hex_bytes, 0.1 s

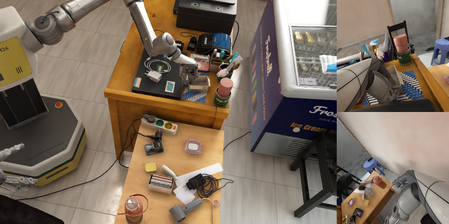R -382 855 414, 61 58 54, 38 38 -84, 104, tips 9 -10 133, 25 112 135, 7 113 135, -11 113 131. L 178 1037 963, 13 94 -30, -99 10 -11, 5, tips 16 -35 134, 17 -66 135, 7 -47 80, -11 -43 71. Camera 1212, 6 80 60, 100 -7 0

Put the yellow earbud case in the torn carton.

7FF7FD7FD80080080000080080080080080080080080080080080080089F84179E809786887EC0800800800800800800800800800800800800
